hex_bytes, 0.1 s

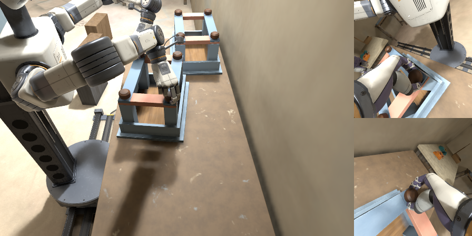R -30 606 685, 0 100 0, 46 0 -89, 37, tips 12 20 124, 25 72 126, 6 73 125, -10 41 57, -22 41 52. L -179 605 991, 0 100 0, 49 0 87, 36, tips 20 -22 124, 24 -74 125, 5 -72 125, -10 -42 57, -22 -40 52. Camera 821, -1 73 68, 100 1 0

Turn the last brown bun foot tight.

8057FE8067FD7FF86EC688008008008008008008008008008008008008008008008058037FA80A806875C6B800800800800800800800800800800800800800800800
